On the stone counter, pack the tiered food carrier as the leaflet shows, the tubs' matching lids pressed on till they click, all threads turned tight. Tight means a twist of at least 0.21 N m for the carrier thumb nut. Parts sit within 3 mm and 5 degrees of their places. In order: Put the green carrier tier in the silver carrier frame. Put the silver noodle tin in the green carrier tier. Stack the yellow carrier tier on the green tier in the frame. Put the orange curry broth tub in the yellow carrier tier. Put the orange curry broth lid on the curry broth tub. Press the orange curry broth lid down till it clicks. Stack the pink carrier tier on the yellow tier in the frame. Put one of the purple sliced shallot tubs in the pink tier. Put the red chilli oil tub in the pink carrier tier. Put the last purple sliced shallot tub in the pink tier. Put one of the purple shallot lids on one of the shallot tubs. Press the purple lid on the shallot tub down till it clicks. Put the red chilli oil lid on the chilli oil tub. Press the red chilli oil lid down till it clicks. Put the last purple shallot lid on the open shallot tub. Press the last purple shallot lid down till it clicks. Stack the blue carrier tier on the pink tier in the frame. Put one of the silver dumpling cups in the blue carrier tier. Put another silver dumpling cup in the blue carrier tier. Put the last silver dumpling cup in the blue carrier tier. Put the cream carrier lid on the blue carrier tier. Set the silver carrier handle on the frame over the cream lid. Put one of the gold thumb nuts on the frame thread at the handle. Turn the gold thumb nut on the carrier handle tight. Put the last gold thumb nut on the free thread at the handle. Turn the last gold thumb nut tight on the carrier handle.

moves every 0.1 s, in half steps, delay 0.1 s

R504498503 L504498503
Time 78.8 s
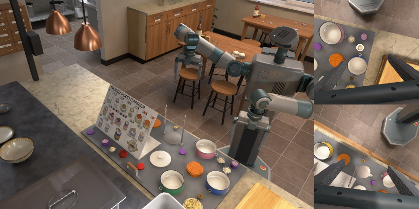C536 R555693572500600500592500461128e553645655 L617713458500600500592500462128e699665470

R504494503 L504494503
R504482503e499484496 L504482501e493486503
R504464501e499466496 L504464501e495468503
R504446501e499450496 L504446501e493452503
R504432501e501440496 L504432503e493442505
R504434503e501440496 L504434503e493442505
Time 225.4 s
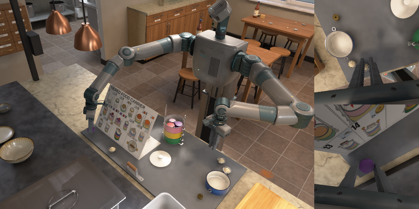C536 R408765538487599499507500400044e462669605 L584735473500600500441500581014e668665460

R591392489500532498500
R599394489500532498500
R601398487500530498500
R601398487500530498500
R601400487502530498500
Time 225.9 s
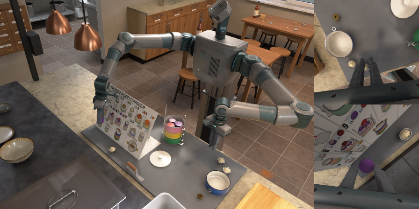C536 R427744535487599501485499401044e460647610 L584735473500600500441500581014e668665460

R601400485500530498500
R602400483500530498500
R600400483500530498500e527428480
R600402483501530496500e532428476
R601404485500528498500e534430475
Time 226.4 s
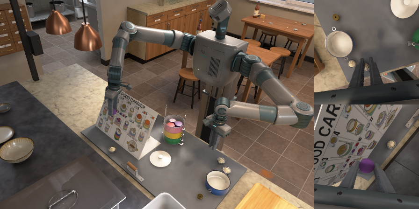C536 R447724531488599504464499407044e463631610 L584735473500600500441500581014e668665460

R603406487500528498500
R605412489500528498500
R606422494500530498500
R605436500500528498500
R603448503500526498500
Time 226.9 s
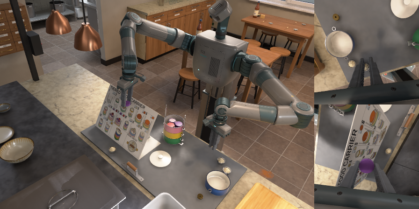C536 R468706528490599506446499416044e470616607 L584735473500600500441500581014e668665460

R606460508500526498500e535456481
R608470508500526498500
R616482509500528500500
R620494508500528500500
R620508506498528500500
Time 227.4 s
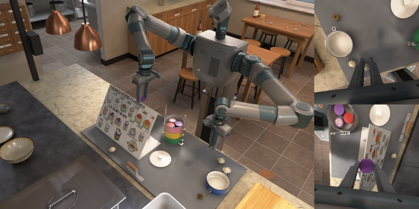C536 R491699529492599508431500428044e477606604 L584735473500600500441500581014e668665460

R615520501498528498500
R607532500498526498500e540490449
R601542499498526498500
R601556499498526498500
R601570501498530498500
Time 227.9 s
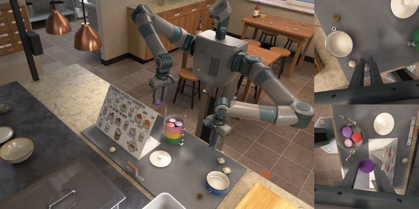C536 R514705528493599508418499443044e486602595 L584735473500600500441500581014e668665460

R598586511500532498500
R590598520500534500500e543528430
R574602533502532500500e537528439
R554596543502530500500e532528448
R534578545502524500500
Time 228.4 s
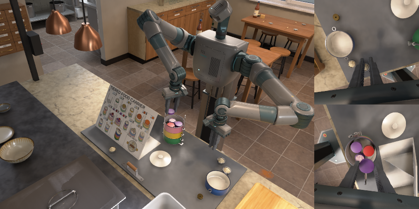C536 R532723531495599510407499463044e495605581 L584735473500600500441500581014e668665460

R518554541502518500500
R508530529
hold
hold
hold
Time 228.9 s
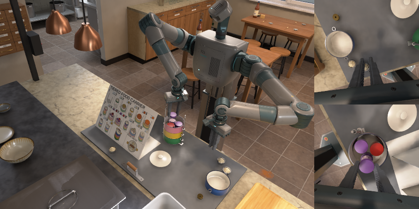C536 R535733537496599512404500472044e498608577 L584735473500600500441500581014e668665460

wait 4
R497500504
hold
hold
R500498502
hold
hold
R502512502498500500500
R502526500498500498500
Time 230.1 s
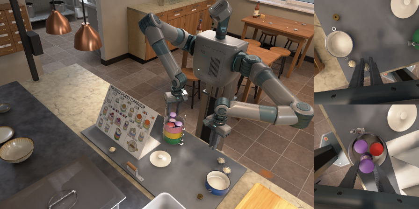C536 R535733537496599512404500472044e497608577 L584735473500600500441500581014e668665460

R502540500
R502544502e487548482
R502542502e480548487
R501534504e479546491
R500520502e485532494
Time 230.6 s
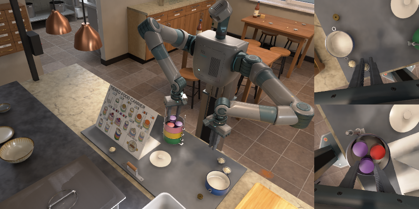C536 R535740536497599512404501472044e496614574 L584735473500600500441500581014e668665460

R499510504498500500510
R500502502498500500505
R501500504
hold
hold
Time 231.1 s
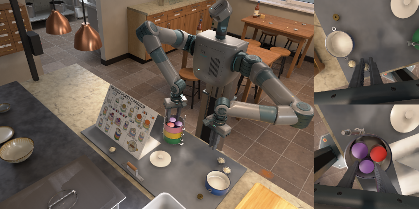C536 R535743536497599511404501472049e494618574 L584735473500600500441500581014e668665460

hold
R500486502
R500474502498500500500
R500472502488500498500
R499480504479500495500e470484538
R499490504479500495500e464500535
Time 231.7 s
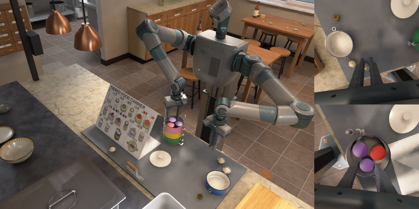C536 R535740536498600508404500472049e493616575 L584735473500600500441500581014e668665460

R501494504e466516525
Re478518511
R502498502
hold
R499498504500500500465
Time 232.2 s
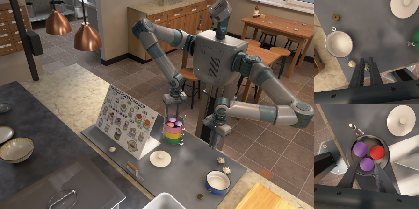C536 R535739536500600500404500472049e488616580 L584735473500600500441500581014e668665460

R499498504
L499498504
hold
hold
R502506502
R501512504
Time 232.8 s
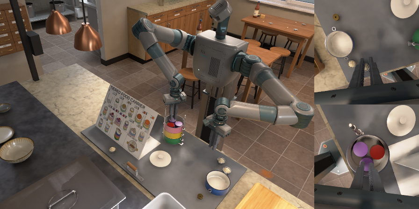C536 R535739536500600500404500472014e488616580 L584735473500600500441500581014e668665460

R499520504
R499524504
R500526502
R500534502
hold
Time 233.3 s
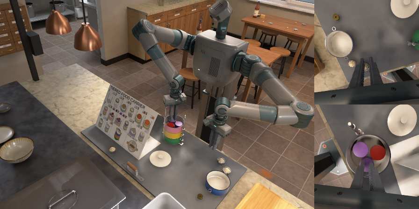C536 R536741537500600500404500472014e488618579 L584735473500600499441500581014e668665460

R500532502
hold
hold
hold
hold
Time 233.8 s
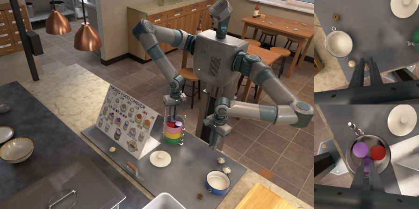C536 R536741536500600500404500472014e488618579 L584735473500600500441500581014e667665460

R499508504
R499484504
R501462506
R504446513e503460523
R516446539
R522460566
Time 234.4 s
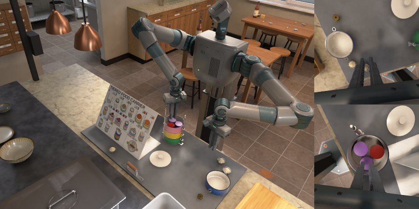C536 R536736537500600500404500472014e488615581 L583735472500600500441500581014e668665460

R499474587
R462482591
R423488581e425502594
R400492572e395542618 L496502499
R384496559e390562629 L493514481500496500500
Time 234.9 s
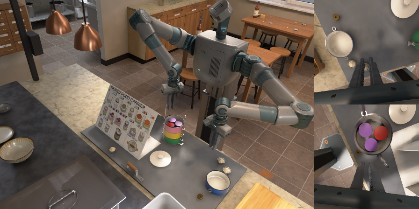C536 R530731553500600500404500472014e483608593 L584735473500600500441500581014e668665460

R377500550e399570632 L490532456500490500512
R372502542e414572629 L486552431500484500500
R375506536e429572623 L484568417500482500510
R382510529 L482574416500482500500
R395516525 L483572427500484500500
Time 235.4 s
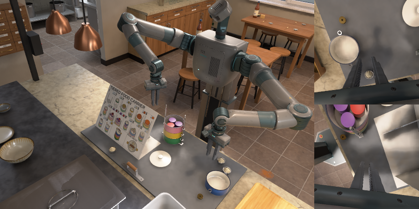C536 R505731561501600500404501472014e463621620 L581744461500600500435500576029e666668460

R418518518e473544557 L488560448498486500500e474522498
R444518512e478550539 L493548467498490500500e482516499
R471514508e485542522 L498528484498494502500e488508500
L499514496
hold
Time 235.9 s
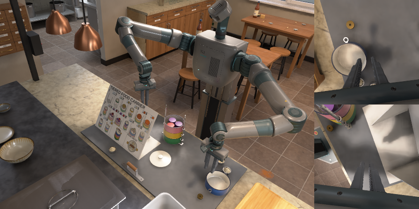C536 R491735564501600500404501472014e457631633 L579755452500600501429500570029e663672460

hold
hold
hold
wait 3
L504520503
L503542505
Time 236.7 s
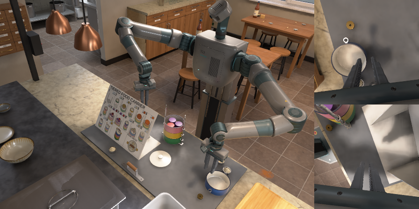C536 R491735564500600500404500472014e456632633 L579755452500600500429500570029e663672460

L503558505
R502500500 L502558502
L502548502
L502536502
L502520502
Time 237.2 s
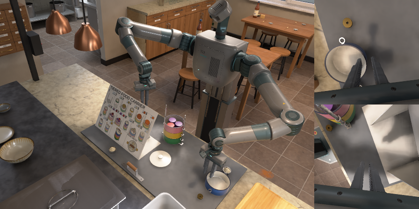C536 R491735564500600500404500472014e456632633 L579765452500600500429500570029e662677461

L502510502
hold
hold
hold
L500498502500500500471
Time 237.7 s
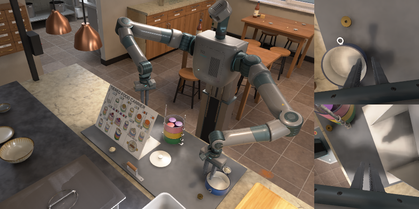C536 R491735564500600500404500472014e456632633 L579768452500600500429500570029e662678461

hold
hold
hold
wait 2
L502474502
L501450504500502500500
